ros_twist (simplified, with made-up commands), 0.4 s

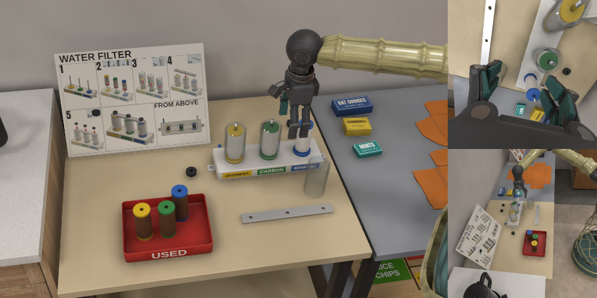R 650 -534 199, 0 0 -100, 75 -66 0, 83. Camera 135 426 1132, 44 -57 -70, -78 -63 2

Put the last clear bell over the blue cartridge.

twist: {linear: {x: -0.182, y: 0.008, z: -0.105}, angular: {x: 0.02, y: -0.01, z: 0.00}}
gripper: {position: 0.083}
